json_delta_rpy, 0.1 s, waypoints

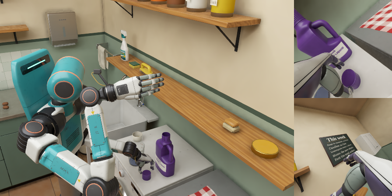R 435 -15 842, 52 85 -8, 79 -44 43, 93, tips 15 -10 122, 21 103 119, 4 105 123, -13 105 119, -28 101 98. L 323 353 64, 0 0 -100, -71 -71 0, 65, tips 15 -11 123, 24 -92 122, 6 -90 123, -8 -31 77, -18 -32 69. Camera 665 -872 1202, -24 86 -44, 96 27 0

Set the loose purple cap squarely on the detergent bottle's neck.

{"right": {"position": {"x": -0.2, "y": 0.9, "z": 0.1}}, "left": {"position": {"x": -0.2, "y": 1.0, "z": -21.4}, "rotation": {"roll": 0.0, "pitch": -0.1, "yaw": -0.5}, "grip": 0.80, "thumb": {"thumb_x": 0.0, "thumb_y": 5.0, "thumb_z": -1.0}, "index": {"index_x": 0.0, "index_y": 1.0, "index_z": 0.0}, "middle": {"middle_x": 0.0, "middle_y": -1.0, "middle_z": -1.0}, "ring": {"ring_x": -0.6, "ring_y": 0.3, "ring_z": 0.3}, "little": {"little_x": -0.6, "little_y": -0.6, "little_z": 2.7}}}
